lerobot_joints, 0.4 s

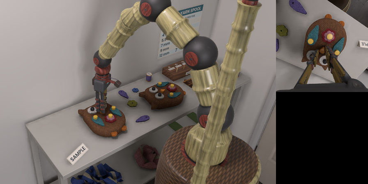R joints 5 28 25 93 0 33 -22, 604 -46 97, 0 0 -100, -29 96 0, 27. Torso joints 249. Base. Camera -203 863 1085, 45 -67 -59, -80 -59 7
{"j1.pos": 4.7, "j2.pos": 28.0, "j3.pos": 25.0, "j4.pos": 93.5, "j5.pos": 0.2, "j6.pos": 33.5, "j7.pos": -21.6, "grip.pos": 21, "t1.pos": 249.3, "forward.pos": 0.0, "left.pos": 0.0, "turn_left.pos": 0.0}

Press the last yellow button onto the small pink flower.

{"j1.pos": 4.7, "j2.pos": 28.8, "j3.pos": 25.4, "j4.pos": 93.2, "j5.pos": 0.2, "j6.pos": 32.5, "j7.pos": -21.7, "grip.pos": 21, "t1.pos": 249.3, "forward.pos": 0.1, "left.pos": -0.1, "turn_left.pos": 0.0}
